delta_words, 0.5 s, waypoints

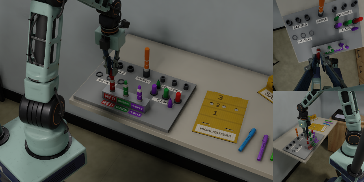R -88 1105 1330, 1 100 1, 89 0 -45, 14. Base. Camera 1270, 0 67 74, 100 0 0

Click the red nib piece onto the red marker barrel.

R down 18 tipaway 0 close 7 B500500500
